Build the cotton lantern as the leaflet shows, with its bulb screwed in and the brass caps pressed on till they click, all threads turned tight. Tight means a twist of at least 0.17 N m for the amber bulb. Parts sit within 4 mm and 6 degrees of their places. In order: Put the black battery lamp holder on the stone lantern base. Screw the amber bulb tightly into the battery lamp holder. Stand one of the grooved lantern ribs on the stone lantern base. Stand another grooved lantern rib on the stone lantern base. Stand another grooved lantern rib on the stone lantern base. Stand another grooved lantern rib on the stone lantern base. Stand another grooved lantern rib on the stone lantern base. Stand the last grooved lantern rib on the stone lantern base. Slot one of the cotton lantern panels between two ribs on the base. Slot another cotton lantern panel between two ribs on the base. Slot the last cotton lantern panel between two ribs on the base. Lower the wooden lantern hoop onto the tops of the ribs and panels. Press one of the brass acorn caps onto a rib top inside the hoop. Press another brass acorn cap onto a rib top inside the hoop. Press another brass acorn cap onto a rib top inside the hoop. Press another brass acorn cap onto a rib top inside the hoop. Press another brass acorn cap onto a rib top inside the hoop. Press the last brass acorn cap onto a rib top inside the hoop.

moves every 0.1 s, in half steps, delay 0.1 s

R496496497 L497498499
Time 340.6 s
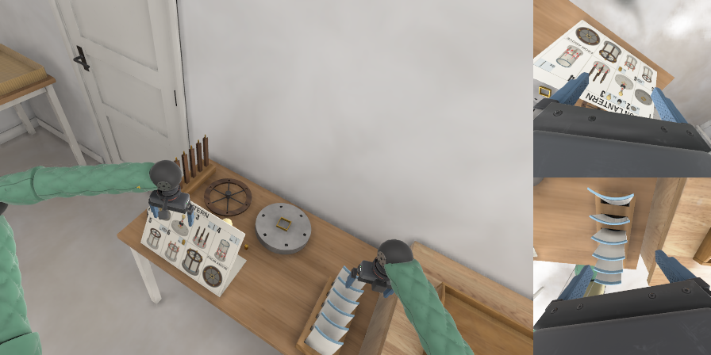C545 R605726356500600500598500479110e626676231 L447719407500600500402500521110e324683388

R496494497 L496496497
R499488498e499484512 L496488497e507494505
R499478498e499476512 L498478496e507484505
R498468496e499464512 L499468498e507474505
R496462497e499458512 L496464497e507468505
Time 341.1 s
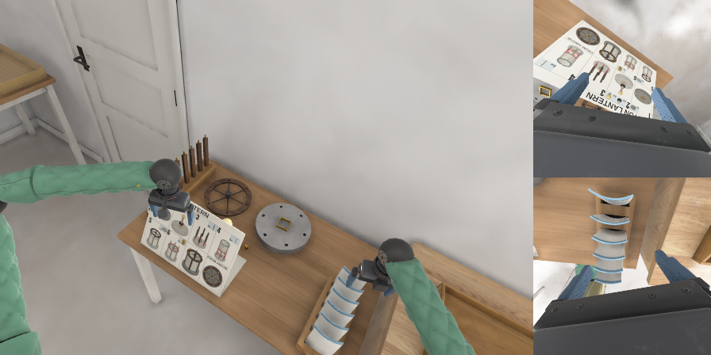C545 R605723356500600500598500479110e626673231 L447716407500600500402500521110e324679388

R496452497e499450512 L497454499e507462505
R496444497e497446513 L497446499e509458504
R498446496e497448513 L499446498e510458506
R499448498e497448513 L496450497e507460505
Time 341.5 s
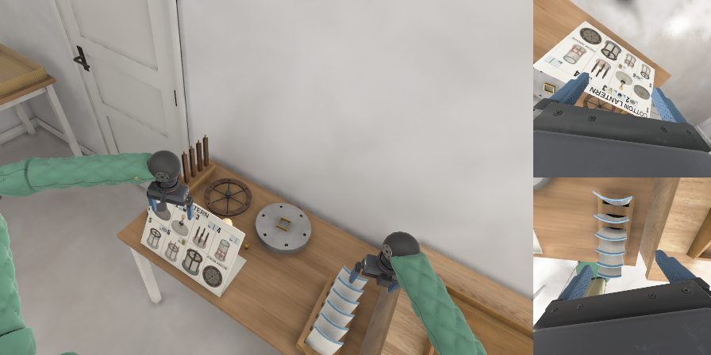C545 R605714356500600500598500479110e626664231 L447706407500600500402500521110e324670388

R499454498e499450512 L496456497e507462505
R497452499e499448512 L497454499e507460505
R496454497e499450512 L497454499e508460507
R496450497e499448512 L499452498e507458505
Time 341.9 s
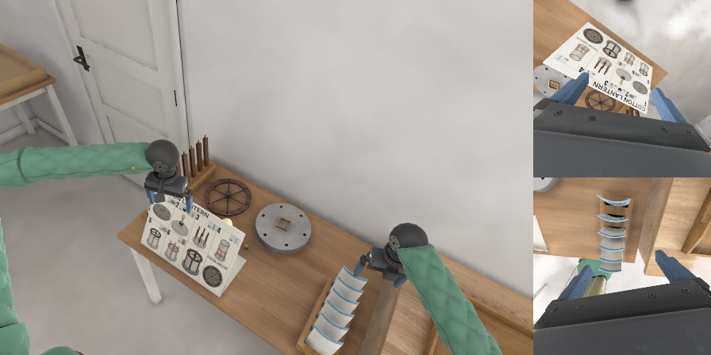C545 R606704357500600500598500479110e626654231 L447697407500600500402500521110e324661388

R496454497e499450512 L498456496e507460505
R496456497e499452512 L496458497e507462505
R498454496e499452512 L496454497e507462505
R498454496e499450512 L497454499e508462507
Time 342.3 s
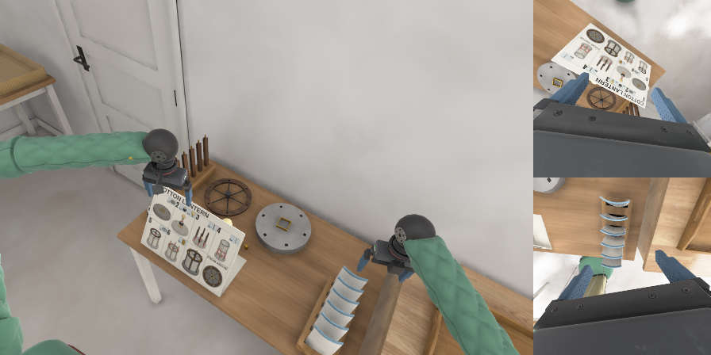C545 R605697356500600500598500479110e626648231 L447690407500600500402500521110e324655388

R496456497e500450513 L497456499e508462507
R496452497e500448513 L496454497e507460505
R496450497e497448513 L496452497e507458505
R498452496e497448513 L496452497e507460505
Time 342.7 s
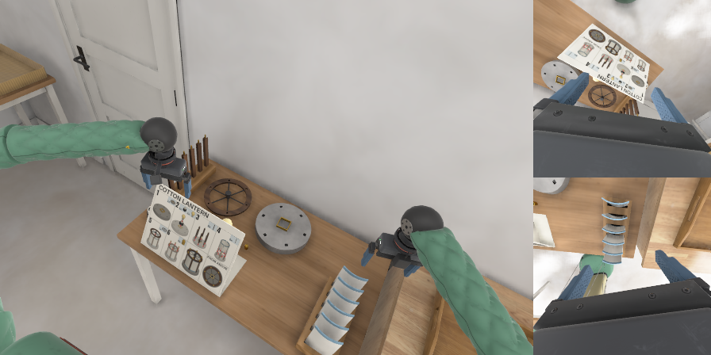C545 R605686356500600500598500479110e626637231 L447679407500600500402500521110e324643388

R498458496e500452513 L496458497e508464507
R497452499e498448514 L497454499e508460507
R497452499e498448514 L499454498e508458507
R496454497e498448514 L496454497e508460507
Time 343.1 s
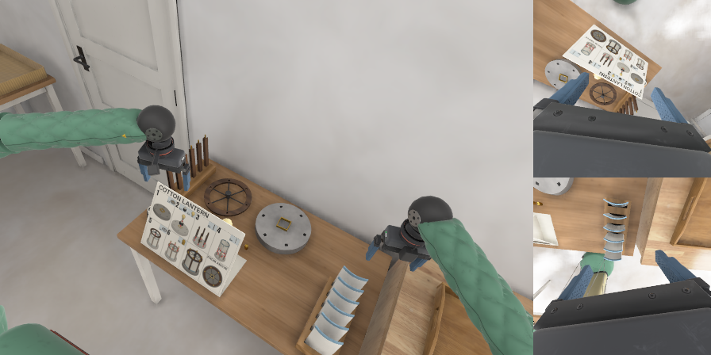C545 R605677357500600500598500479110e626628231 L447670407500600500402500521110e324634388

R497454495e499450512 L496454497e508460507
R496450497e497446513 L496452497e507458505
R496452497e498448514 L496454497e510460506
R496452497e498448514 L496454497e510460506
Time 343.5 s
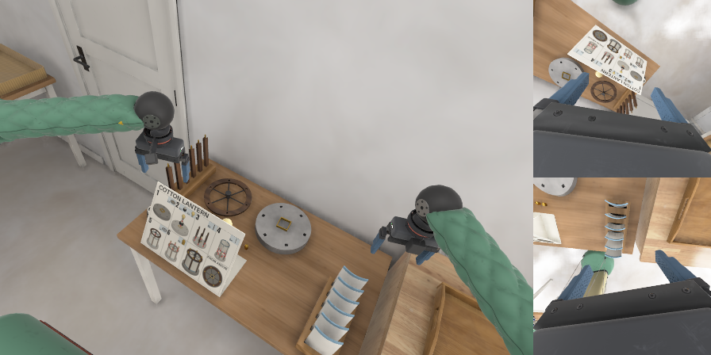C545 R605670356500600500598500479110e626621231 L447662407500600500402500521110e324628388

R498452496e498448514 L497454499e510460506
R498456496e500450513 L497458499e508462507
R496464497e501454515 L496464497e508464507
R496470497e501458515 L496470497e508468507
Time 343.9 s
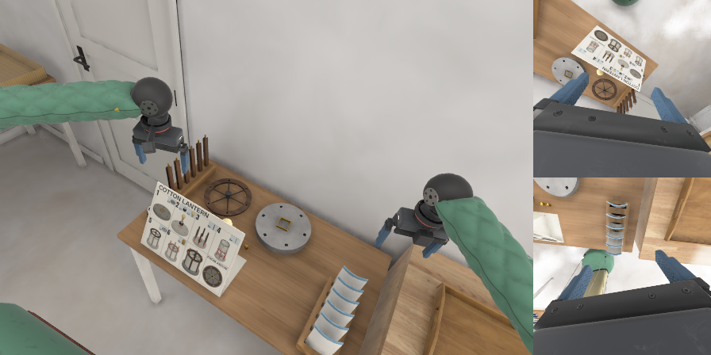C545 R606661356500600500598500479110e626612231 L447654407500600500402500521110e324619388

R496480497e500472513 L496482497e508482507
L496490497
hold
hold
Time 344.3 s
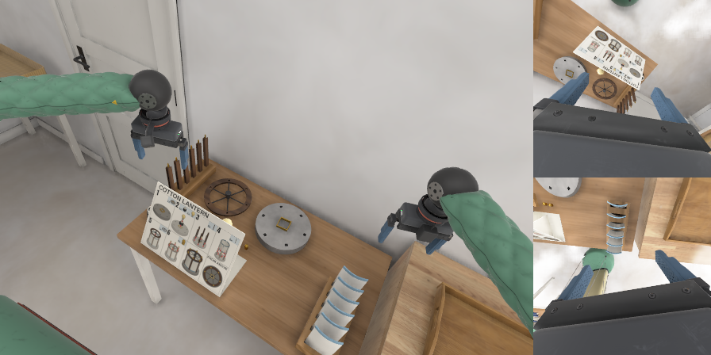C545 R605657356500600500598500479110e626608231 L447650407500600500402500521110e324614388

B501502499
B505507495
B511514490
B518522484
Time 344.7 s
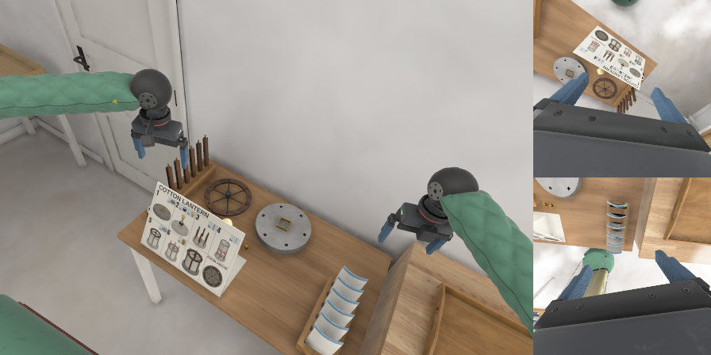C545 R605657356500600500598500478110e623607231 L448649408500600500402500522110e323614392

B523529479
B528536475
B532541471
L498496497 B535544468
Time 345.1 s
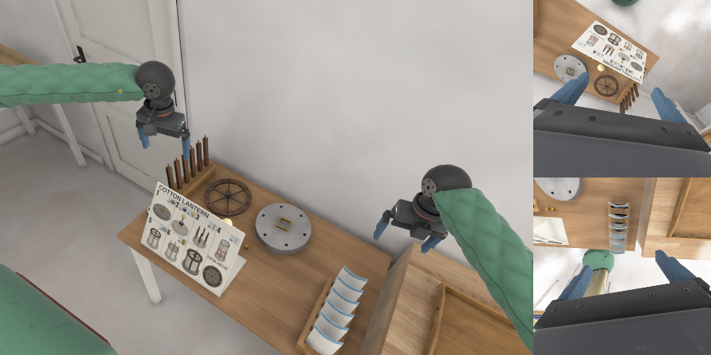C545 R602657358500600500596500473110e614606233 L447650419500600500404500527110e322615407

B537547466
B540550464
B540550464
B538548466
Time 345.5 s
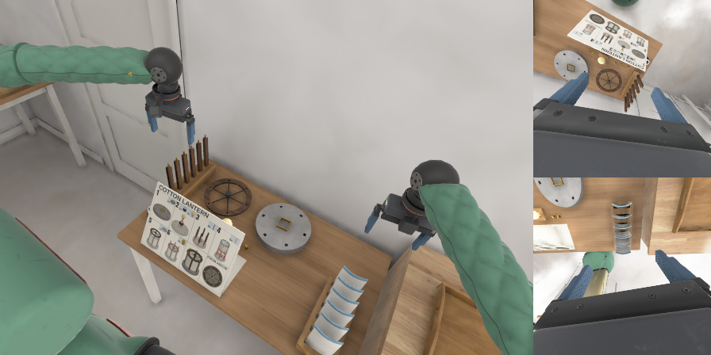C545 R597657361500600500593500464110e597608234 L449650436500600500407500536110e324614437

B537547467
B535543469
B530537473
B525532477
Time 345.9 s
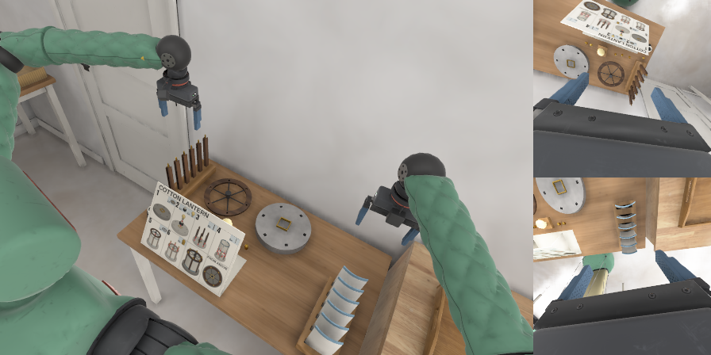C545 R592657366500600500589500455110e581608238 L451650454500600500411500545110e327614466

B519525482
B514517487
B508510493
hold
